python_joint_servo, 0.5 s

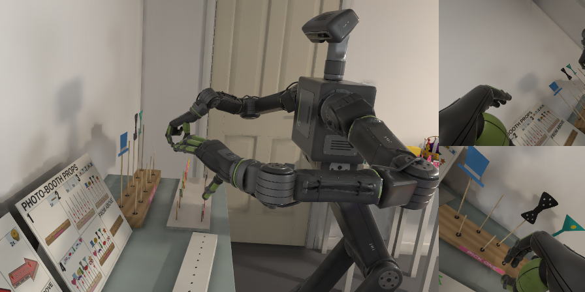R joints 57 53 -56 113 42 -79 55, 523 -238 998, 6 0 -100, 100 -6 6, 18, tips 15 30 124, 24 63 125, 6 63 125, -10 40 66, -21 40 59. L joints -28 73 30 90 163 -54 -88, 446 423 1107, 55 -56 -62, -43 44 -79, 96, tips 15 12 123, 21 -106 124, 4 -106 125, -13 -107 122, -28 -104 102. Torso joints 470. Base. Camera 452 1233 1371, -6 -97 -24, -100 5 8
right.servo_j([0.994, 0.933, -0.980, 1.981, 0.731, -1.380, 0.966])
right.gripper.move(0.018)
right.move_thumb(0.015, 0.030, 0.124)
right.move_index(0.024, 0.063, 0.125)
right.move_middle(0.006, 0.063, 0.125)
right.move_ring(-0.010, 0.040, 0.066)
right.move_little(-0.021, 0.040, 0.059)
left.servo_j([-0.488, 1.271, 0.529, 1.570, 2.839, -0.946, -1.529])
left.gripper.move(0.096)
left.move_thumb(0.015, 0.012, 0.123)
left.move_index(0.021, -0.106, 0.124)
left.move_middle(0.004, -0.106, 0.125)
left.move_ring(-0.013, -0.107, 0.122)
left.move_little(-0.028, -0.104, 0.102)
torso.move(0.470)
base.move(0.000, 0.000, 0.000)

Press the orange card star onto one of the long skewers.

right.servo_j([0.854, 0.995, -1.058, 2.074, 0.592, -1.284, 1.079])
right.move_thumb(0.015, 0.031, 0.124)
right.move_index(0.024, 0.064, 0.125)
right.move_middle(0.006, 0.064, 0.125)
right.move_little(-0.021, 0.040, 0.060)
left.servo_j([-0.487, 1.273, 0.527, 1.570, 2.840, -0.945, -1.528])
base.move(0.000, 0.000, -0.001)
